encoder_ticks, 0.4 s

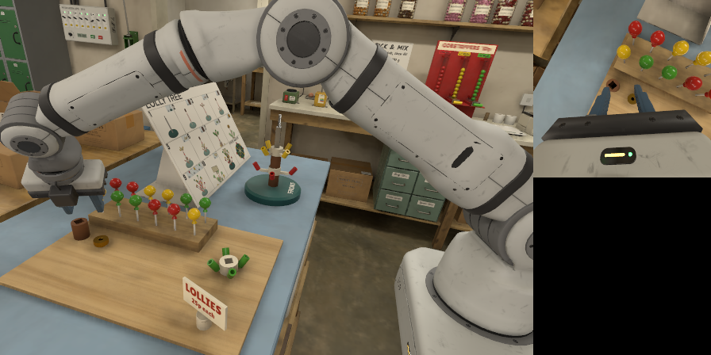R joints -14 54 64 -34 58 -90, 788 70 94, 25 -43 -87, -86 -51 0, 43. Torso joints 527. Base. Camera 322 466 421, 23 -88 -42, -95 -29 8
1890,2659,2771,1658,2713,1025,43,527,0,0,2048

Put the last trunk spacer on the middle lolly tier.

1880,2704,2711,1663,2723,1020,43,527,0,0,2048
